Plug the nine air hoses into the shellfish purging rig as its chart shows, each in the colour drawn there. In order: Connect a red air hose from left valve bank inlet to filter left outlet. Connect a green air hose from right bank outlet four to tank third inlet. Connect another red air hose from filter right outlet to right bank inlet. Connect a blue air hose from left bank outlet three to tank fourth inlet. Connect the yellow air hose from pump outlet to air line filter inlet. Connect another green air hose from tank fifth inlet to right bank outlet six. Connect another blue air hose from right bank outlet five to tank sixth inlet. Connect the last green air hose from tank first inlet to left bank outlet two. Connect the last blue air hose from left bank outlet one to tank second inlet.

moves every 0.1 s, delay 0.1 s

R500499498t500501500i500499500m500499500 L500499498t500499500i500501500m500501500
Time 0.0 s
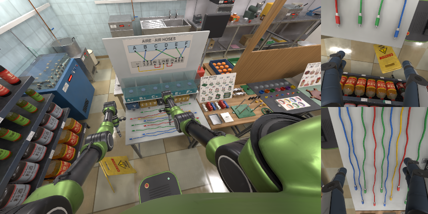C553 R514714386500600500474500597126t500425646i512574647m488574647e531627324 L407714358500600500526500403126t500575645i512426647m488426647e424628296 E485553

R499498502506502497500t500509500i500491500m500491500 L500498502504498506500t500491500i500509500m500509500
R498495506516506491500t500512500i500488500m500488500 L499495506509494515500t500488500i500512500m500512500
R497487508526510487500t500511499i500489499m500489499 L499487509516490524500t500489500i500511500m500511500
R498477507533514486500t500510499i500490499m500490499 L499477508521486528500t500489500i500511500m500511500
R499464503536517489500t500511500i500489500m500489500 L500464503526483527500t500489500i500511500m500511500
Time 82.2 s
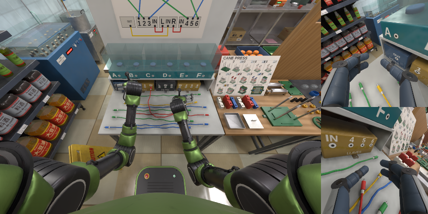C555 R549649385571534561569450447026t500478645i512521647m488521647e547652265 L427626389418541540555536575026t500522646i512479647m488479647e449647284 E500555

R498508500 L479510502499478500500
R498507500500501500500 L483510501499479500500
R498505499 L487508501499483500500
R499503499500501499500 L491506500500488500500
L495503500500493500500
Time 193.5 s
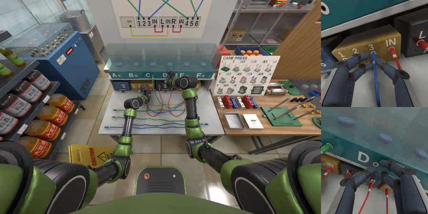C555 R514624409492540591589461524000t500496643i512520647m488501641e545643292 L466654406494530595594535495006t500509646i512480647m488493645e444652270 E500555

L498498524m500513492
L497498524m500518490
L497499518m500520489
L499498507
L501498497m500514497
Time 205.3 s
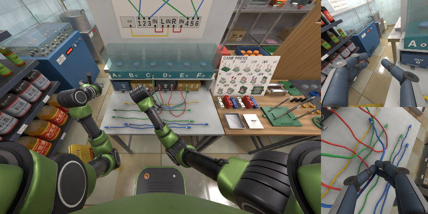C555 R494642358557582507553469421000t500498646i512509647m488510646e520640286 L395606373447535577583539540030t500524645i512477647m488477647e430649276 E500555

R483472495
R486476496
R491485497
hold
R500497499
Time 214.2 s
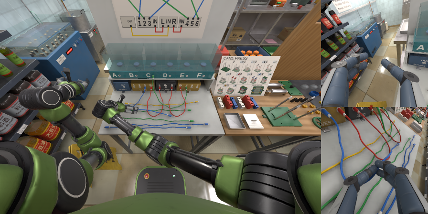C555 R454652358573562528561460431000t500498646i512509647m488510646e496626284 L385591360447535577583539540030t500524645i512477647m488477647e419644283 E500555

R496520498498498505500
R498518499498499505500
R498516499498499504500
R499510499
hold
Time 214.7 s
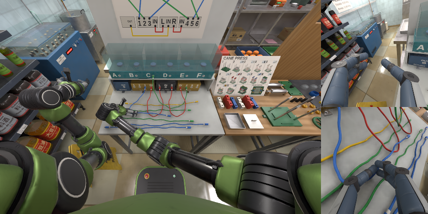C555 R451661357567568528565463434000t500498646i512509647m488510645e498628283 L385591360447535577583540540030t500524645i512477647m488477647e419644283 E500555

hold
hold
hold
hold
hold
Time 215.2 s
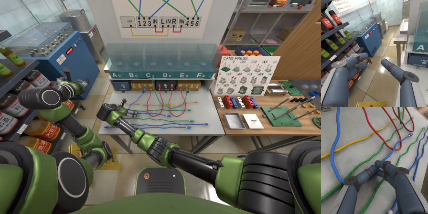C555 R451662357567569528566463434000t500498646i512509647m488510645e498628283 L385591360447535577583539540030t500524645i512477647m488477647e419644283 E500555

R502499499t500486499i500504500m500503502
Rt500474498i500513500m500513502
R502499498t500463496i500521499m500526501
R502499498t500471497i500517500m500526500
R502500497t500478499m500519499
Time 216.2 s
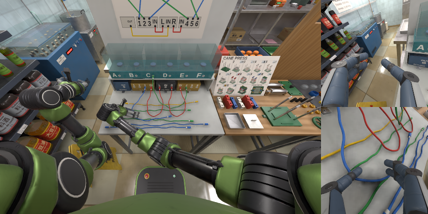C555 R452661357566569528566464434051t500463642i512530647m488532646e498629283 L385591361447535577583539540030t500524645i512477647m488477647e419644283 E500555

R503483498t500497503
R503478498t500503502
R503477498t500510500
R502480498t500510500
R501486498500500500500
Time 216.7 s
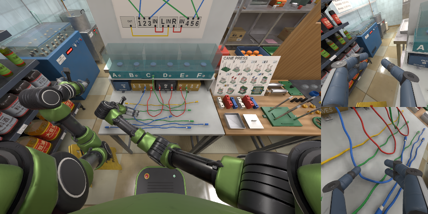C555 R453654356567569528566463434053t500461646i512530647m488531646e498628283 L385591360447535577583540540030t500524645i512477647m488477647e419644283 E500555

R501493499
hold
hold
hold
R506497499t500506500i500494500m500492500 Lt500498499i500503499m500502499
R511495498m500490500 Lt500491498i500508498m500507498
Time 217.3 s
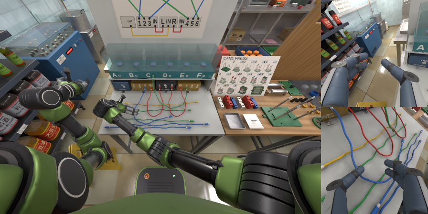C555 R453651356567569528566463435046t500468646i512530647m488531646e498628283 L385591360447535577583539540030t500524645i512477647m488477647e419644283 E500555

R520493498501500499500t500506500m500495500 Lt500497499i500503499m500503499
R527492498502501497500t500506500i500494500m500496500 L502499500t500491497i500508498m500508498
R536491497504501495500t500508498i500494499m500495499 L503501501500497500500t500504501i500497501m500498501
R542492496505501493500t500503500i500497500m500498500 L505504502500494500500
R546492496506501493500t500509497i500493498m500494498 L507510504500489500500
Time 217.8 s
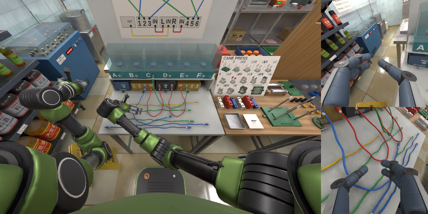C555 R461649355568567529565463433027t500478645i512522647m488522646e502632282 L385591361446535577583539540016t500517643i512484645m488483645e419644283 E500555

R548493496505502492500t500499500i500501500m500500501 L509515506501485500500t500502501
R548495495505502493500t500497501m500501501 L510522509501481500500
R548497495505502493500i500503501 L510528511501479500500
R548498495505501493500 L511534512500478500500
R548499495505501493500 L512538513500477500500
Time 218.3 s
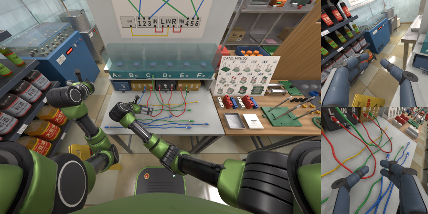C555 R481646354575557532560462429025t500478645i512521646m488520647e514641276 L388598364431535563572539558026t500522645i512480646m488479646e429648280 E500555

R548501495505501492500 L512541513500477500500
R548504496506502492500 L511543513501477501500
R547508496506502492500 L510543512501478501500
R545511496506502492500 L509542511501478501500
R539514496506501492500 L508538508500479500500
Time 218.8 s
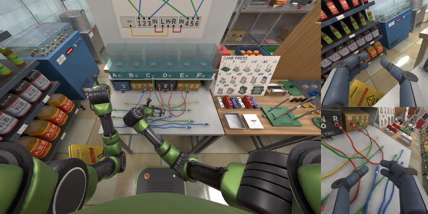C555 R501647353581546535554461425026t500478646i512521647m488521647e526648269 L391616369414535537549539578026t500522645i512480646m488479646e439650274 E500555

R532515497505501493500 L507534506500481500500
R522514498505501494500 L505525504500485500500
R515511498503501495500 L503517502501489500500
R508507498 L502509500
hold
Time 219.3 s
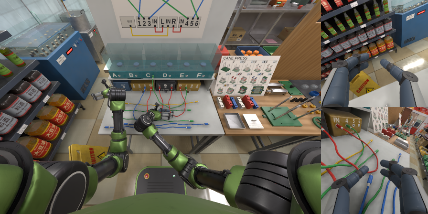C555 R513653352586536536549462422026t500478646i512521647m488521647e536652263 L393630372407534513526539588026t500522645i512480646m488479646e442650276 E500555

L501500499500499500500
hold
hold
hold
hold
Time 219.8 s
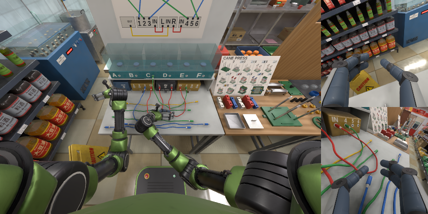C555 R514654352587534536548461422026t500478646i512521647m488521647e536652262 L393631372407534510524538589026t500522645i512480646m488479646e442650276 E500555

hold
L500499499
hold
L500500499
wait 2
R498506498501500500500t500502500i500499500m500499500 L500499499
R496513498501499500500t500509497i500494498m500494498
R495519497t500504500i500497500m500496500
R496519497t500507498i500495499m500495499
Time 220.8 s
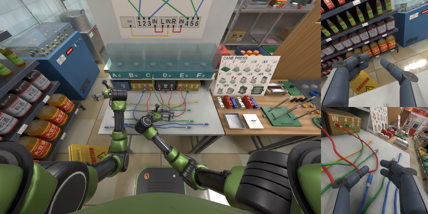C555 R514655351587534537548462421022t500481645i512520646m488519646e537652262 L393631372407534510524538589026t500522645i512480646m488479646e442650276 E500555

R497517498500499501500t500515494i500488496m500488496
R498515499t500502500i500498500m500498500
R499513499t500494503i500503502m500504502
R500511499
R501508499t500493502i500503501
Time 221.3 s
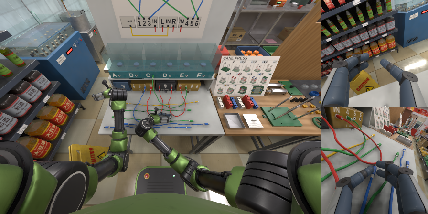C555 R512663351586534538550462422008t500488644i512514645m488513646e537652261 L393631372407534510524538589026t500522645i512480646m488479646e442650276 E500555

R501504499500500500500t500496501m500501500
Rt500495501
hold
Rt500494502
Rt500498501i500503500m500490499
Rt500509499m500483494
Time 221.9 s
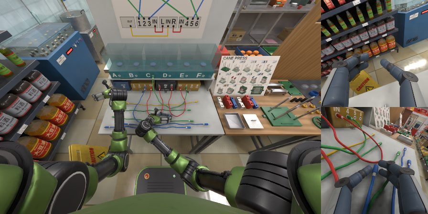C555 R512664351586534538550463422013t500486644i512517647m488516647e538652261 L393631372407534510524538589026t500522645i512480646m488479646e442650276 E500555

Rt500518494
Rm500481491
Rt500514495
Rt500512496
hold
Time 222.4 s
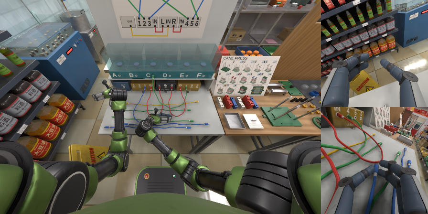C555 R512664351586534538550462422007t500492644i512519647m488513646e538652261 L393631372407534510524538589026t500522645i512480646m488479646e442650276 E500555

hold
hold
Rt500511495
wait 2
R501495498
R501488498
R499478500500497501500
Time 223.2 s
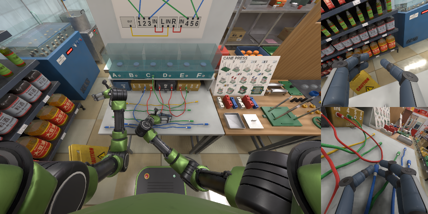C555 R512663351586534538550462422007t500492645i512519647m488513646e538652261 L393631372407534510524538589026t500522645i512480646m488479646e442650276 E500555

R498470503500494500500
R497463507501489500500m500480491
R497460510501486500500
R497464511501486500500m500481491
R498473508500489500500
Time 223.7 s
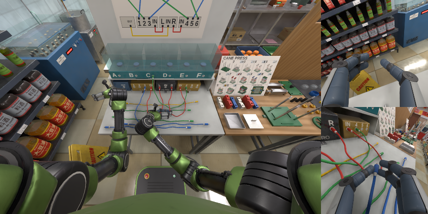C555 R510650354580534549559462429007t500492645i512519647m488513647e538652261 L393631372407534510524538589026t500522645i512480646m488479646e442650276 E500555

R499484505
R500492501500497500500
hold
hold
hold
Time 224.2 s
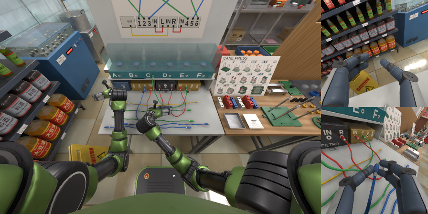C555 R510644356576534555565462434007t500492645i512519647m488513647e538652261 L393631372407534510524538589026t500522645i512480646m488479646e442650276 E500555

R501497500500497500500
R501494501500493500500
R503488503500487499500
R504484506501483499500
R505480511501479499500
R505479517501477499500
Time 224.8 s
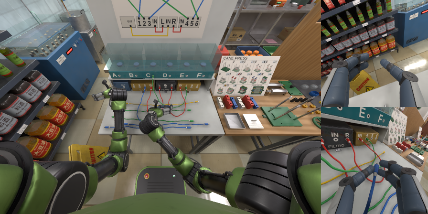C555 R510641357569534564572462442007t500492645i512519647m488513647e541653258 L393631372407534510524538589026t500522645i512480646m488479646e442650276 E500555

R505478522501476499500
R505479527501476499500
R505480531501476500500
R505481534501477500500
R505482536501476500500
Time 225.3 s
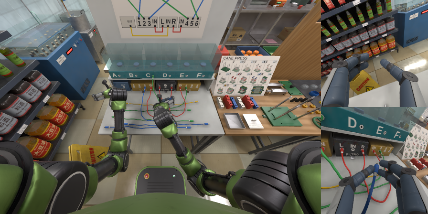C555 R511633368544533584587461470007t500492645i512519647m488513647e546654257 L393631372407534510524538589026t500522645i512480646m488479646e442650276 E500555

R505484538501476499500
R505486539501476499500
R504488540501476499500
R504489541501478500500
R504491540501480500500
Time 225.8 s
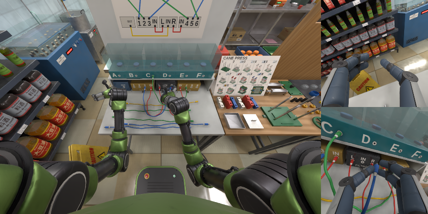C555 R513627384513531594592460500007t500492645i512520647m488513647e546652266 L393631372407534510524538589026t500522645i512480646m488479646e442650276 E500555

R503494538501487500500
R502496533500493500500
R501498528
R500499522
R500499514
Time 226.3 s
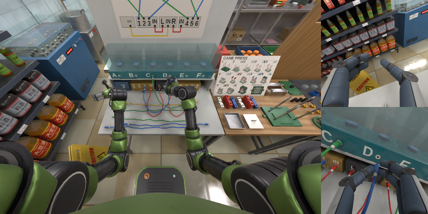C555 R513624400496531595590460517007t500492645i512520647m488513647e546648280 L393631371407534510524538589026t500522645i512480646m488479646e442650276 E500555

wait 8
R500499499
hold
hold
R500499500499500501500
R500499502499500503500
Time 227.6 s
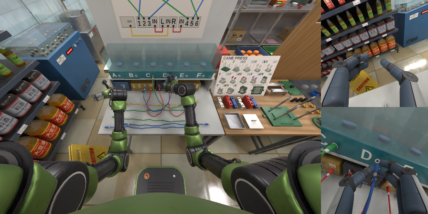C555 R513624404496531595590460517007t500492645i512520647m488513647e545647283 L393631371407534510524538589026t500522645i512480646m488479646e442650276 E500555

R501499504498500506500
R501499505497500508500
R501498504497500508500
R501498503497500508500
R502499504498500510500
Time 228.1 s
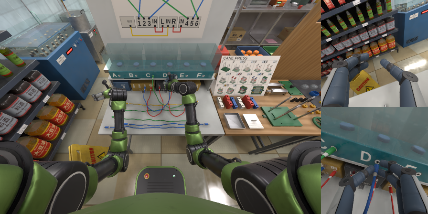C555 R513624406493534594593468518007t500492645i512520647m488513647e546646285 L393631371407534510524538589026t500522645i512480646m488479646e442650276 E500555

R502499505499500510500
R501500505500500498500
R498500504500500481500
R497500503500500468500
R497500503500500467500
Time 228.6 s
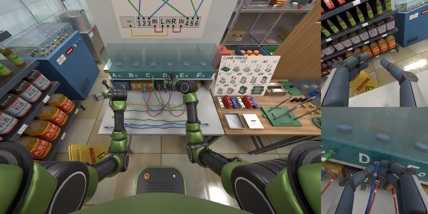C555 R513624408492535593594470519007t500492645i512520647m488513647e546645287 L393631371407534510524538589026t500522645i512480646m488479646e441650276 E500555

R499500503500500487500
R502499503500500510500
R505499503500500529500
R506499503500500532500
R503499503501500514500
